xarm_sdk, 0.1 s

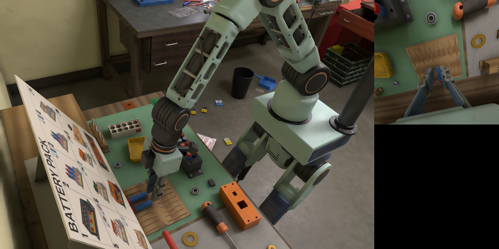R 540 16 63, 12 -1 -99, 0 100 -1, 20. Base. Camera 790 469 795, -44 -60 -67, -85 51 11
arm.set_servo_cartesian([539.8, 16.2, 63.4, -179.4, 6.6, -179.7])
arm.set_gripper_position(125)
base.move(0.0, 0.0, 0.0)

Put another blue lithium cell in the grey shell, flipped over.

arm.set_servo_cartesian([540.6, 17.6, 62.2, -180.1, 7.3, -180.3])
base.move(-0.2, 0.0, 0.0)
